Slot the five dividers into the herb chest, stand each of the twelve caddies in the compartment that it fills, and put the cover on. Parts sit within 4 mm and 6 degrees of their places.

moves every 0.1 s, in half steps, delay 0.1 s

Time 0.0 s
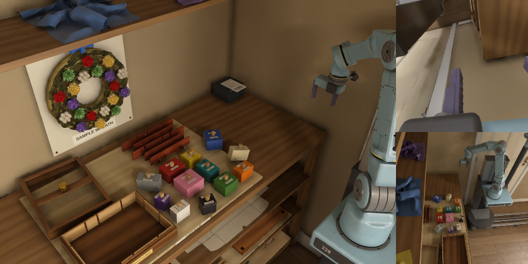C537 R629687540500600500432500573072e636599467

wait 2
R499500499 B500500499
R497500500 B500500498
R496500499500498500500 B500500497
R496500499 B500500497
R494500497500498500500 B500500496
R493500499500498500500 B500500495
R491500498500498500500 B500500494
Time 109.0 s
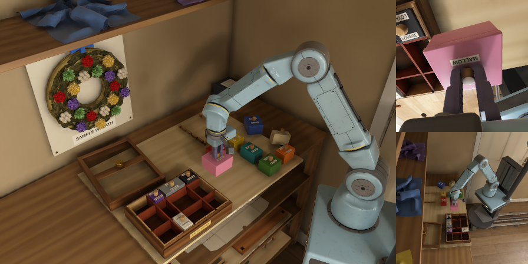C537 R516715495501600500577499563014e580613482

R423500418
R425502419
R425506422
R434510433
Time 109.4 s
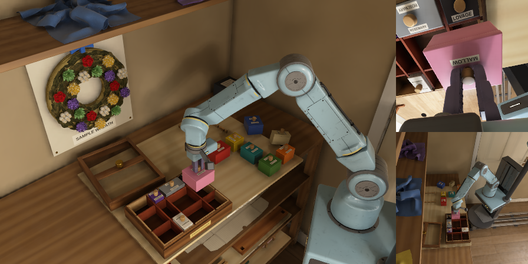C537 R497716476501600500577499563014e566621472

R443514441
R462520461
R482524481
R494514495
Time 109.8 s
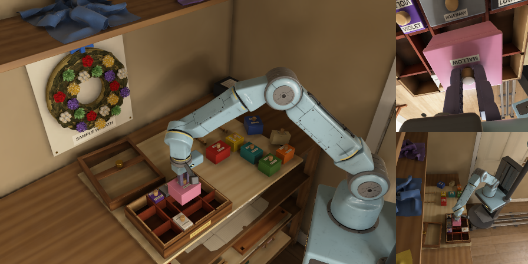C537 R489719467501600501577499563014e560627467

hold
hold
R501500501
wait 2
R501510501500502500500
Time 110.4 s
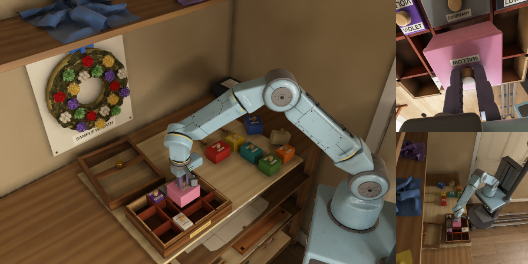C537 R488721467501600500577499563014e559628467

R501520501
R500528500
R500532500
R500540500
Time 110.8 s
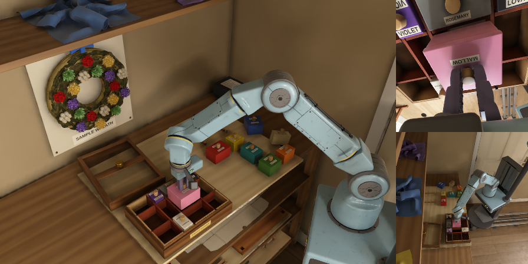C537 R488725467501600500578499563014e557630467

R500544500
R500538500
R500524500501500501500
R500512500
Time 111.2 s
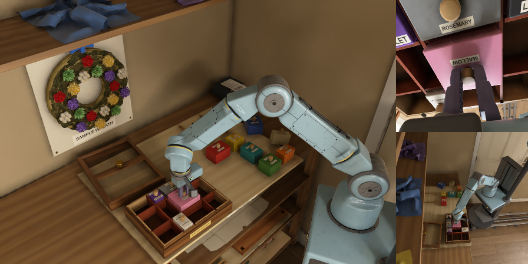C537 R489734467501600500578499563014e554634468

R500504500
hold
hold
R500500500
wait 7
R500500500500500500514
hold
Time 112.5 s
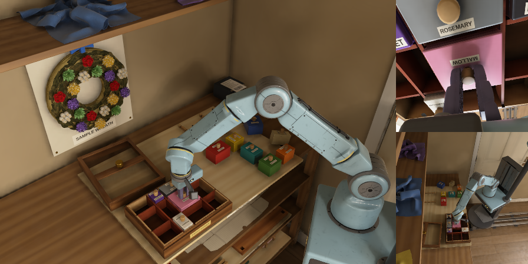C537 R489734467500600501578499563014e554633467

hold
hold
R499496499
R496484496
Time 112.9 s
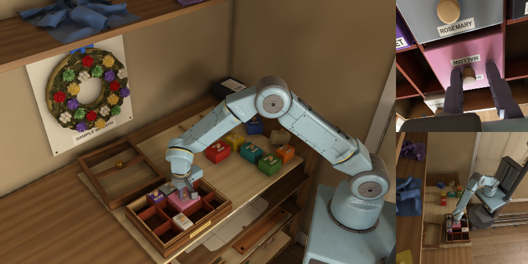C537 R489734467500600501578499563028e554633467

R497470500
R510454525500498500500
R526450558
R543462590500496500500
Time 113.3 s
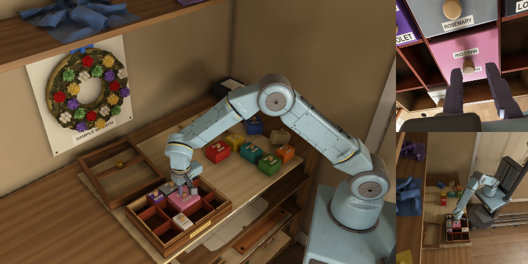C537 R489727470500600501577499563028e559628470

R552480606500494500500
R554492616499494499500
R556496620499494499500
R558500622500494500500
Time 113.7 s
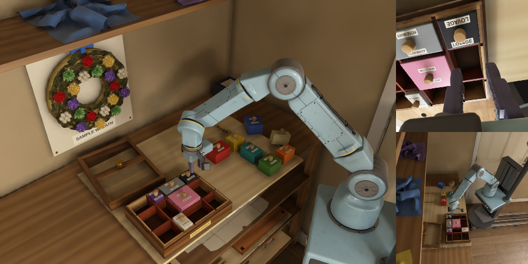C537 R501723493500600500575500566028e568624483

R557500619500494500500
R556504615501496499500
R551508611501496499500e532508561
R548518602500496500500
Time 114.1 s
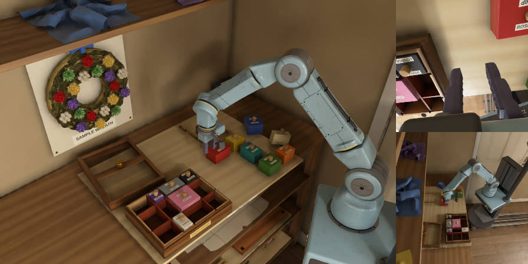C537 R513723519501600501572499569028e575624496

R540526584500496500500
R524532551
R510530522
R503518508
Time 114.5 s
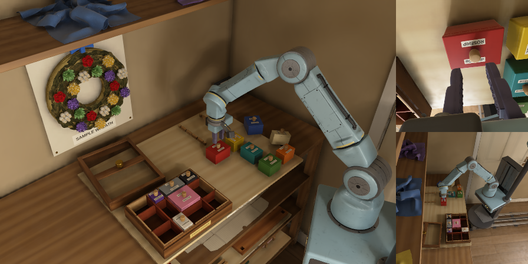C537 R520729534501600500570499571028e577627503

hold
hold
R500502500
R501512499
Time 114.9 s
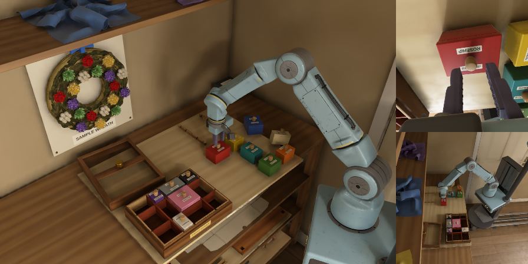C537 R521730535501600501570499571028e577628504

R503524500
R503528503
R504526504
R504516504
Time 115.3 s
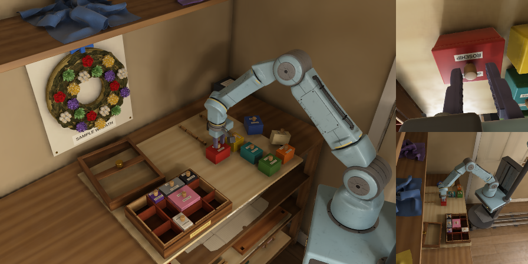C537 R522736535501600501570499571028e575630505

hold
hold
hold
R499498499500498500472
hold
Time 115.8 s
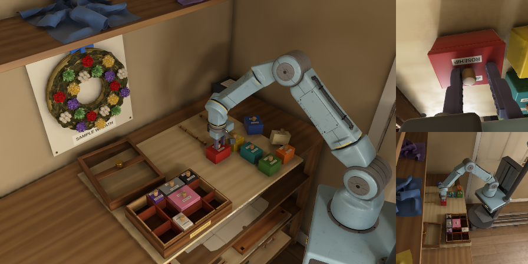C537 R522736535501600501570499571028e575631506

R500500500
hold
hold
hold
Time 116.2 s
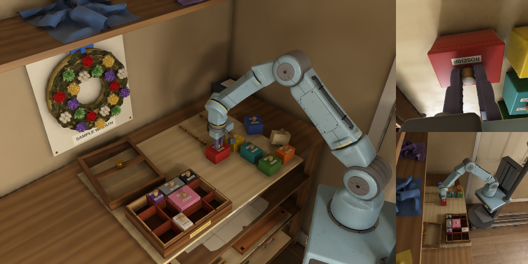C537 R522736535501600500570499572014e575631506

R500492500
R500478500
R498456493
R496436483
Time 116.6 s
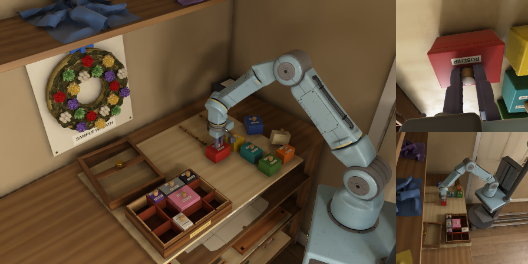C537 R522733535501600501570499572014e577628504

R491428465
R485434438
R480450415
R476468401
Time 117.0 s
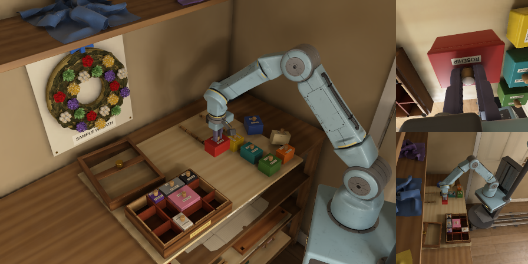C537 R519719525501600501570499572014e580620494

R474482391500502500500
R473492387
R471498385
R471500383e482496454
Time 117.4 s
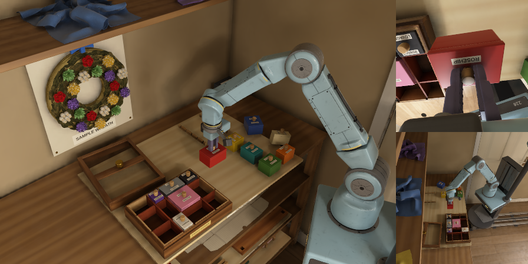C537 R514715505501600501570499571014e578616485

R471500380
R472500384
R472500384
R474500388
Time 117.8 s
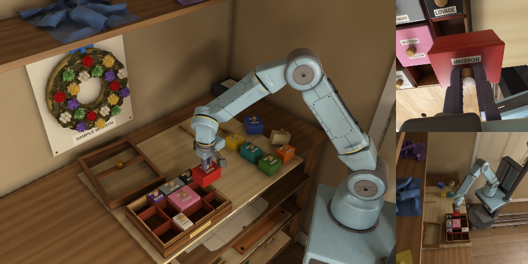C537 R507715476501600501570499571014e572616471

R475504399
R477510409
R485518433
R491524465
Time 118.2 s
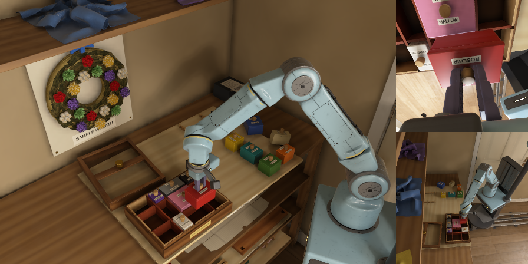C537 R502717454501600501570499571014e567619461

R495522490
R500512500
hold
hold
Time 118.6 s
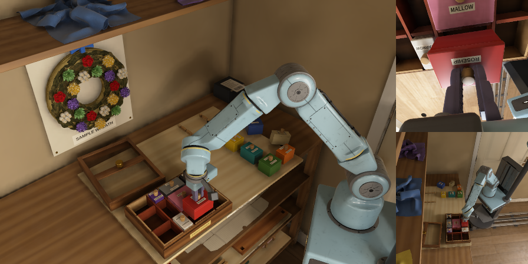C537 R501721452501600501570499571014e566620461

hold
R500508500
R501520501499502501500
R501528501
R501532501
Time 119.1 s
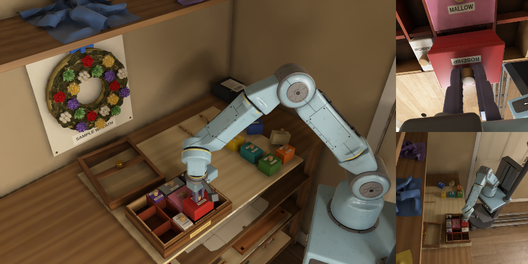C537 R501724452500600500571500570014e564621461

R500538497
R499542499
R500538500
R500526500
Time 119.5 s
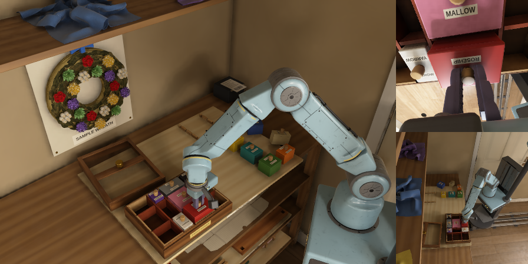C537 R501732452500600500571500570014e560625461

R500514500
hold
R501502501
hold
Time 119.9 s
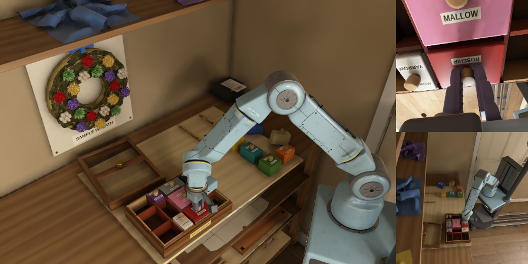C537 R501734452500600500571500570014e559626461

R500500500
hold
hold
hold
R500500500500500500514
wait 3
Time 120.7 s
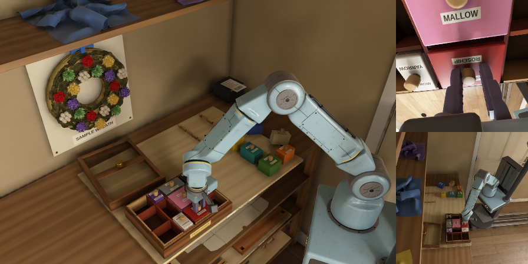C537 R501734452500600500571500570028e560626461

hold
R497490497
R496476496
R505464510
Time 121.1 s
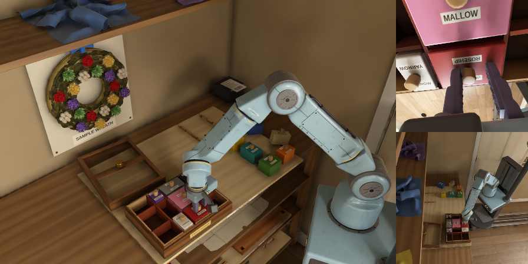C537 R501733452500600500571500570028e560625461

R520458531501498499500
R542468561
R559486587500498500500
R566498603
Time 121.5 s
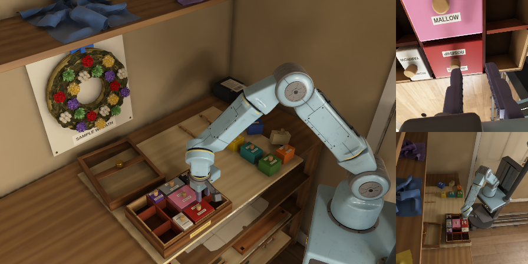C537 R507726461500600501570499571028e569618467

R569498605500496500500
R569498602
R571500607
R569500605500498500500
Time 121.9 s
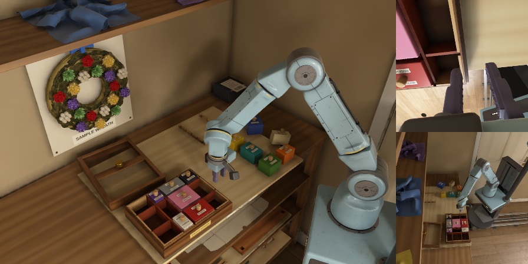C537 R522725483500600500569500572028e579613478

R569500605500496500500
R569500605501496499500
R569500605e545496554
R566500603500498500500
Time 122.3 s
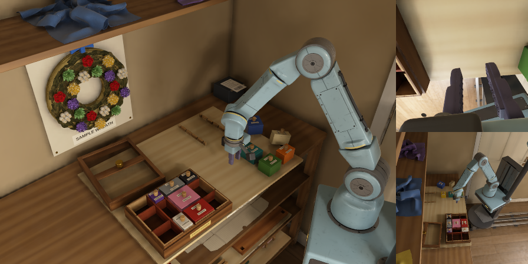C537 R537725506500600501567499574028e589612489

R565504598500498500500
R560508589500498500500
R551512578501498499500
R536518556501498499500
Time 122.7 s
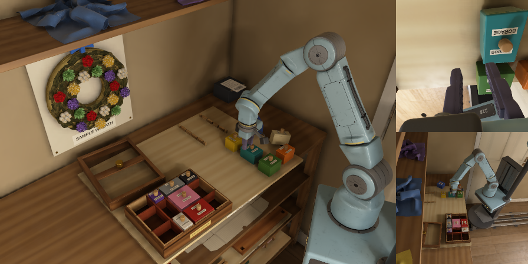C537 R551726526500600500566500575028e596613499

R520522531
R508516512
R503506503
hold
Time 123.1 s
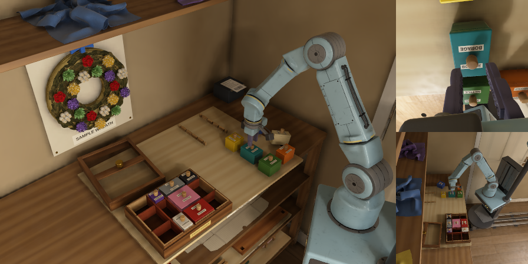C537 R555730533501600501565499576028e596615502

hold
R500512500
R501526501
R502530504
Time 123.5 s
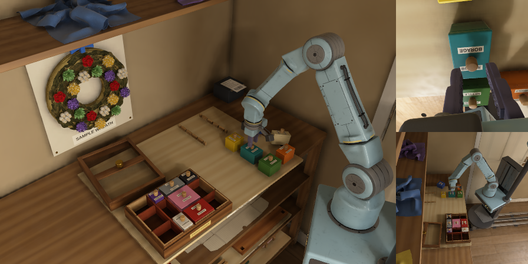C537 R555733533501600501565499576028e595616503

R505524507
R504514504
hold
hold
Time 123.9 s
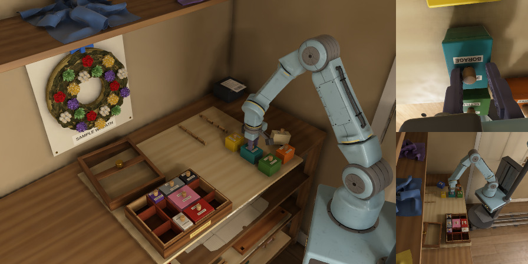C537 R556736533501600501565499576028e594618505

hold
R499500501499500501472
hold
R500500500500500500500
hold
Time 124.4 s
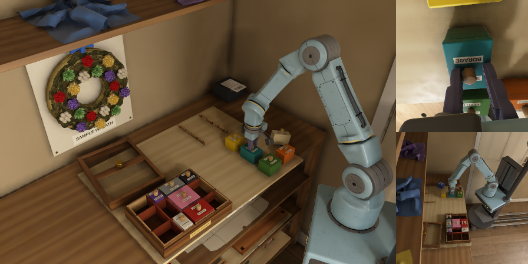C537 R556736534500600500565500576015e594618506

hold
hold
R500492500
R500476500
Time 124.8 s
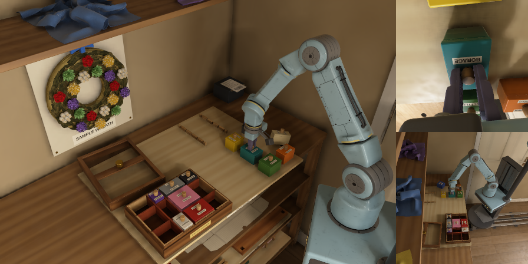C537 R556736533500600500565499576014e594618505

R496454496
R488434486
R473428470
R453436450
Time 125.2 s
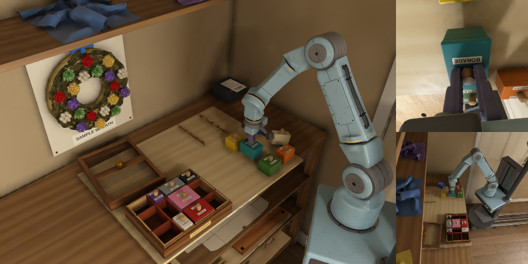C537 R555727532500600501565499576014e598613501

R437454435
R426470423
R419484417500502500500
R413494411
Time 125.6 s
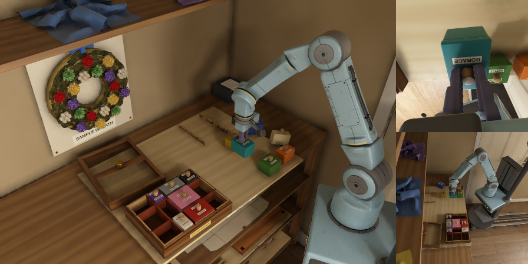C537 R540715517500600501566499576014e593609488

R414500410
R416500411e452518476
R419502414
R422504419
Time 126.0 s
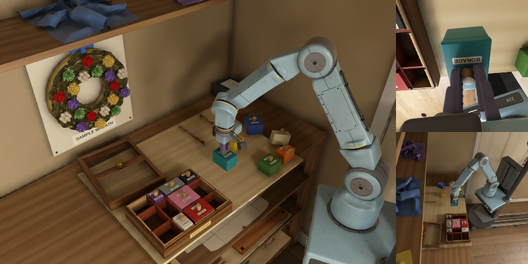C537 R521715497501600501566499575014e582613482

R426506423
R435510431
R448516448
R469524469
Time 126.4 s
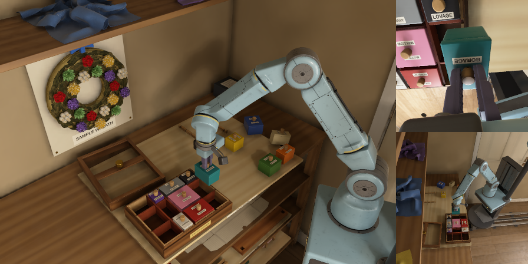C537 R506717481501600501566499575014e571619476

R488522489
hold
hold
hold
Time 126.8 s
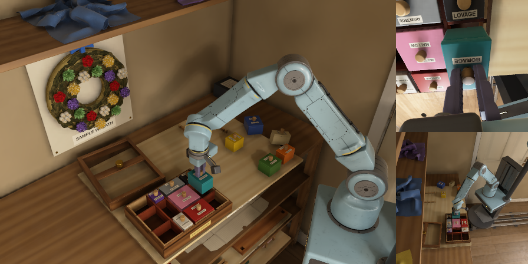C537 R503721479500600501566499575014e569620476

R500500500
R500506500
R500514500
R500524500
R500530500
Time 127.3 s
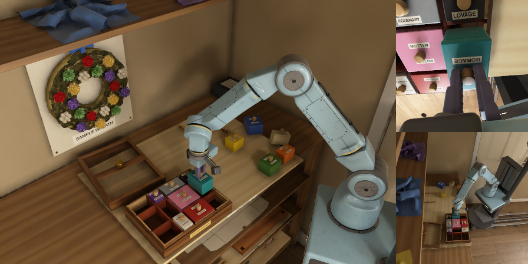C537 R503723479500600501566499575014e567622476

R500536500
R500540500
R500540500
R500530500
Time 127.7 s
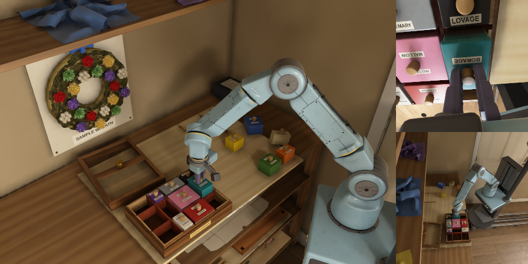C537 R503731479501600501566499575014e564625477

R503520500
R500508500
hold
hold
